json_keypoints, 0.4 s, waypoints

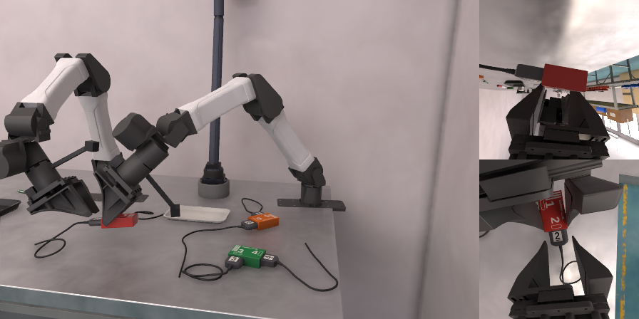R 393 -225 89, 12 56 -82, 97 9 21, 46. L 390 -182 67, 18 -72 -68, 98 7 18, 45. Camera 1211 153 411, -97 -6 -24, -6 100 1
{"right": {"points": [378.5, -292.5, 187.3, 360.9, -228.3, 82.2, 424.9, -222.0, 95.9]}, "left": {"points": [368.5, -96.5, 148.5, 421.6, -180.1, 73.4, 358.3, -184.7, 61.6]}}

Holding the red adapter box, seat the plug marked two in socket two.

{"right": {"points": [376.0, -335.8, 207.6, 364.6, -269.9, 102.7, 428.8, -269.4, 116.6]}, "left": {"points": [377.6, -89.4, 141.0, 420.8, -175.0, 63.9, 366.8, -180.1, 58.5]}}
